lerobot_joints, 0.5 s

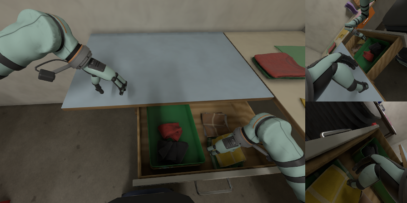R joints 4 45 8 130 115 -119 -26, 331 -291 47, 7 -14 -99, -10 98 -15, 26, tips 13 20 105, 18 59 105, 3 59 105. L joints 85 62 -52 105 135 -84 -11, 498 97 249, 0 0 -100, 9 100 0, 51, tips 13 -8 104, 17 -71 105, 4 -71 105. Torso joints 127. Base. Head -5 38. Camera 226 -8 566, 57 -7 -82, -8 -100 2
{"right_j1.pos": 3.5, "right_j2.pos": 44.6, "right_j3.pos": 7.8, "right_j4.pos": 129.7, "right_j5.pos": 115.4, "right_j6.pos": -119.5, "right_j7.pos": -26.0, "right_grip.pos": 32, "right_thumb_x.pos": 12.6, "right_thumb_y.pos": 20.3, "right_thumb_z.pos": 104.6, "right_index_x.pos": 18.0, "right_index_y.pos": 58.8, "right_index_z.pos": 105.4, "right_middle_x.pos": 3.1, "right_middle_y.pos": 58.8, "right_middle_z.pos": 105.4, "left_j1.pos": 84.9, "left_j2.pos": 62.0, "left_j3.pos": -51.6, "left_j4.pos": 105.3, "left_j5.pos": 134.7, "left_j6.pos": -84.1, "left_j7.pos": -11.5, "left_grip.pos": 63, "left_thumb_x.pos": 12.9, "left_thumb_y.pos": -7.9, "left_thumb_z.pos": 104.3, "left_index_x.pos": 17.2, "left_index_y.pos": -71.0, "left_index_z.pos": 105.0, "left_middle_x.pos": 3.7, "left_middle_y.pos": -71.0, "left_middle_z.pos": 105.2, "t1.pos": 127.3, "forward.pos": 0.0, "left.pos": 0.0, "turn_left.pos": 0.0, "pan.pos": -5.0, "tilt.pos": 38.1}

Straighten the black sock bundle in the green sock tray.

{"right_j1.pos": 3.1, "right_j2.pos": 47.0, "right_j3.pos": 13.0, "right_j4.pos": 129.6, "right_j5.pos": 126.1, "right_j6.pos": -118.1, "right_j7.pos": -26.3, "right_grip.pos": 35, "right_thumb_x.pos": 12.6, "right_thumb_y.pos": 19.4, "right_thumb_z.pos": 104.7, "right_index_x.pos": 18.0, "right_index_y.pos": 58.9, "right_index_z.pos": 105.4, "right_middle_x.pos": 3.1, "right_middle_y.pos": 59.6, "right_middle_z.pos": 105.4, "left_j1.pos": 85.0, "left_j2.pos": 62.1, "left_j3.pos": -51.6, "left_j4.pos": 105.4, "left_j5.pos": 134.7, "left_j6.pos": -84.1, "left_j7.pos": -11.4, "left_grip.pos": 63, "left_thumb_x.pos": 13.0, "left_thumb_y.pos": -7.1, "left_thumb_z.pos": 104.2, "left_index_x.pos": 17.2, "left_index_y.pos": -71.0, "left_index_z.pos": 105.1, "left_middle_x.pos": 3.7, "left_middle_y.pos": -70.8, "left_middle_z.pos": 105.1, "t1.pos": 127.1, "forward.pos": -0.2, "left.pos": 0.0, "turn_left.pos": 0.0, "pan.pos": -5.0, "tilt.pos": 38.1}
